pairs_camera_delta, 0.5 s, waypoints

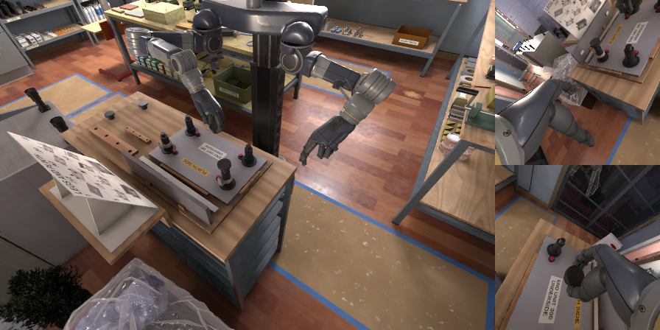R -119 -151 897, 4 66 75, 64 56 -53, 41, tips 15 17 125, 24 73 126, 6 73 126, -10 43 56, -22 41 51. L 223 -34 739, 4 66 75, 92 -32 24, 96, tips 15 12 123, 23 -106 124, 6 -106 125, -10 -40 66, -22 -39 60. Base. Camera 1605, -4 -67 -75

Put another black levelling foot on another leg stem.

R: position x=+101 y=+36 z=-24 rotation rx=-0.2 ry=-1.9 rz=-2.5 grip=-14 thumb thumb_x=+1 thumb_y=+15 thumb_z=-2 index index_x=-1 index_y=-7 index_z=-1 middle middle_x=+0 middle_y=-9 middle_z=-2 ring ring_x=+0 ring_y=+0 ring_z=+0 little little_x=+1 little_y=-1 little_z=+0 | L: position x=+0 y=+0 z=+0 thumb thumb_x=+0 thumb_y=+0 thumb_z=+0 index index_x=+0 index_y=+0 index_z=+0 ring ring_x=+0 ring_y=+0 ring_z=+0 little little_x=+1 little_y=+1 little_z=+0 | base forward=+0 left=+0 turn_left=+0.0
